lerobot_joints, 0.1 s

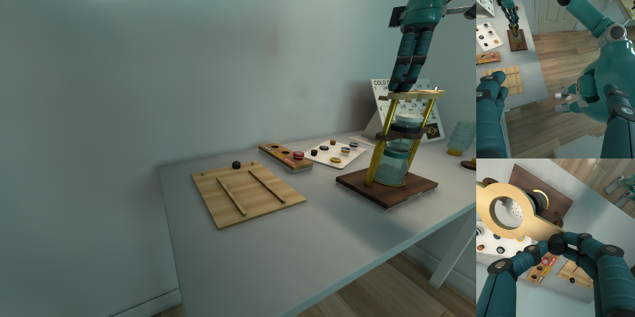R joints 88 65 -55 60 86 -103 -125, 575 -410 1032, 0 0 -100, -75 66 0, 16, tips 0 -16 144, 12 17 146, -12 16 146. L joints 112 55 -29 77 -49 107 -101, 380 85 1381, -16 -67 -72, -98 5 17, 126, tips 0 75 145, 12 -74 147, -12 -74 147. Torso joints 468. Base. Head -9 24. Camera 199 -14 1052, 90 -14 -41, -15 -99 0
{"right_j1.pos": 87.7, "right_j2.pos": 65.4, "right_j3.pos": -54.6, "right_j4.pos": 59.7, "right_j5.pos": 85.9, "right_j6.pos": -103.0, "right_j7.pos": -125.5, "right_grip.pos": 13, "right_thumb_x.pos": 0.0, "right_thumb_y.pos": -16.5, "right_thumb_z.pos": 144.5, "right_index_x.pos": 11.5, "right_index_y.pos": 17.1, "right_index_z.pos": 145.9, "right_middle_x.pos": -11.5, "right_middle_y.pos": 16.1, "right_middle_z.pos": 145.7, "left_j1.pos": 111.9, "left_j2.pos": 54.8, "left_j3.pos": -28.6, "left_j4.pos": 76.9, "left_j5.pos": -48.8, "left_j6.pos": 106.8, "left_j7.pos": -100.5, "left_grip.pos": 100, "left_thumb_x.pos": 0.0, "left_thumb_y.pos": 75.1, "left_thumb_z.pos": 145.4, "left_index_x.pos": 11.5, "left_index_y.pos": -74.1, "left_index_z.pos": 146.5, "left_middle_x.pos": -11.5, "left_middle_y.pos": -74.1, "left_middle_z.pos": 146.5, "t1.pos": 468.0, "forward.pos": 0.0, "left.pos": 0.0, "turn_left.pos": 0.0, "pan.pos": -8.6, "tilt.pos": 24.0}

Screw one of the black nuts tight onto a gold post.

{"right_j1.pos": 88.2, "right_j2.pos": 66.3, "right_j3.pos": -55.5, "right_j4.pos": 60.4, "right_j5.pos": 86.8, "right_j6.pos": -102.6, "right_j7.pos": -98.4, "right_grip.pos": 1, "right_thumb_x.pos": 0.0, "right_thumb_y.pos": 1.4, "right_thumb_z.pos": 136.0, "right_index_x.pos": 11.5, "right_index_y.pos": 2.6, "right_index_z.pos": 140.4, "right_middle_x.pos": -11.5, "right_middle_y.pos": 2.6, "right_middle_z.pos": 140.2, "left_j1.pos": 112.1, "left_j2.pos": 54.8, "left_j3.pos": -28.6, "left_j4.pos": 77.0, "left_j5.pos": -48.8, "left_j6.pos": 106.8, "left_j7.pos": -100.4, "left_grip.pos": 100, "left_thumb_x.pos": 0.0, "left_thumb_y.pos": 75.2, "left_thumb_z.pos": 145.4, "left_index_x.pos": 11.5, "left_index_y.pos": -74.1, "left_index_z.pos": 146.5, "left_middle_x.pos": -11.5, "left_middle_y.pos": -74.1, "left_middle_z.pos": 146.5, "t1.pos": 467.4, "forward.pos": 0.0, "left.pos": -0.1, "turn_left.pos": 0.0, "pan.pos": -8.6, "tilt.pos": 24.0}
